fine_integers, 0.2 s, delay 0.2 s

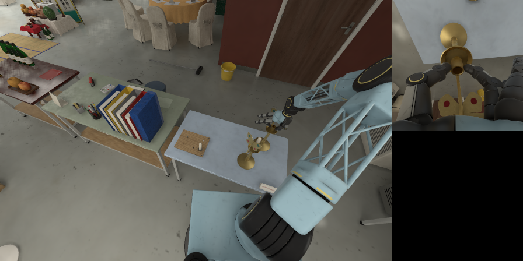R 729 -307 256, 17 2 -99, 41 91 9, 28, tips 0 -27 175, 30 122 160, 0 24 177, -30 121 160. Base. Camera 14 209 1134, 59 4 -81, 7 -100 0
72921,-30655,25644,6315,29086,774,2771,0,-2685,17490,3034,12157,15963,0,2416,17730,-3034,12125,16015,0,0,0

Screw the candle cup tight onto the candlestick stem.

72842,-30738,25629,828,29708,240,3113,0,-2824,17487,3034,12174,15949,0,2645,17729,-3034,12324,15816,9,-2,4
